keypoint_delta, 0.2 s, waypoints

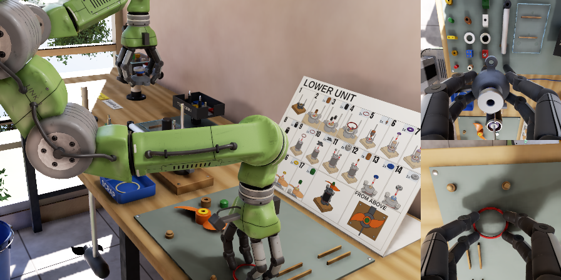R 92 533 688, 0 100 0, -55 0 84, 35, tips 19 -25 146, 18 26 147, -18 26 147, -18 -27 147. L -184 334 1247, 0 100 1, 83 0 56, 42, tips 18 29 146, 18 -29 147, -18 -30 147, -18 30 146. Base. Camera 555, 1 38 93, 100 -4 0

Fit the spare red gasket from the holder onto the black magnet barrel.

R501487500491500512507500487t500507498i500488496m500488496r500513497 L500499500487501492512501508t500492498i501513497m501514497r501487497 B500500500
